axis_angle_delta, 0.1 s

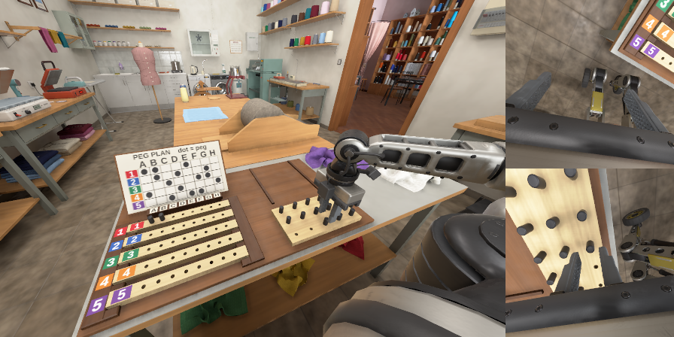R 255 -418 72, 0 1 -100, -97 26 0, 28. L 333 228 183, 0 0 -100, 0 -100 0, 110. Base. Head -36 33. Camera 112 -52 439, 68 -49 -55, -59 -81 0

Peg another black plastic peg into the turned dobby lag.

right position: -0.3 -0.3 -0.2; rotation: -0.68 0.72 -0.13 0.3
left position: 0.0 0.0 0.0
base: 0.0 0.0 0.0
